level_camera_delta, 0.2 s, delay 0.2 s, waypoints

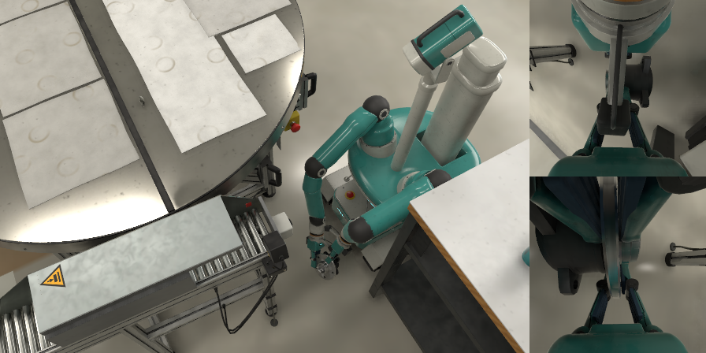R 133 2122 721, -4 76 -65, -68 -49 -54, 8. L 196 2044 714, -40 87 -29, 68 49 54, 8. Camera 2212, -4 87 49, 100 5 0

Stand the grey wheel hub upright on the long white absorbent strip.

R500488494498498500492 L501482497498498502493
